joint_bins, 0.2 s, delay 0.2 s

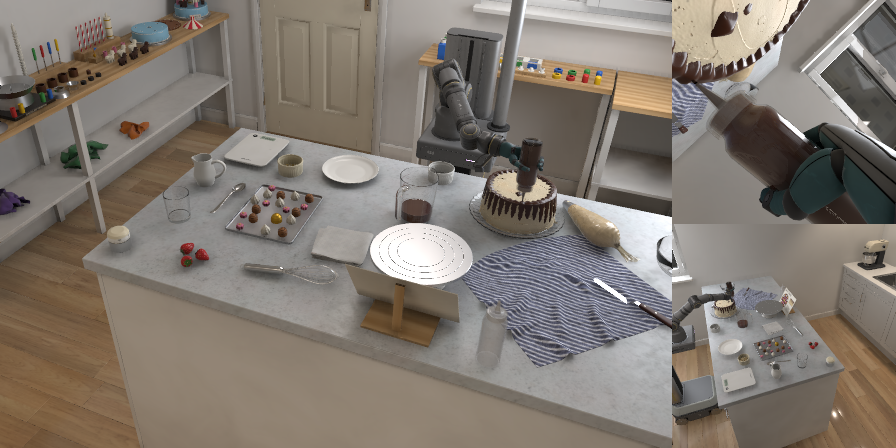R joints 3 48 36 70 -101 -46 -24, 612 363 245, 77 64 -4, -64 77 0, 27, tips 13 20 103, 17 64 104, 4 55 104. Torso joints 577. Base. Camera 2326 477 1162, -76 -32 -57, -39 92 1

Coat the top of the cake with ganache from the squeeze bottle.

132 123 129 136 130 127 126 45 128 125 128 128 130 128 128 129 128 128 128 128 128
